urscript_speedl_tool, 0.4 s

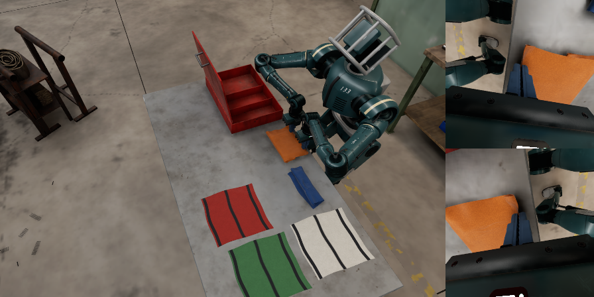R 342 1295 1156, 0 100 1, 94 0 34, 2. L 392 1295 1037, 0 100 0, -94 0 -33, 2. Base. Camera 1319, -2 78 62, 100 3 0

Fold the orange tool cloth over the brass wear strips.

speedl(in_tool([0.000, 0.000, 0.000, 0.00, 0.00, 0.00]), a=5) # right
rq_move(216) # right
speedl(in_tool([0.000, 0.000, 0.000, 0.00, 0.00, 0.00]), a=5) # left
rq_move(226) # left
set_base([0.000, 0.000, 0.000])
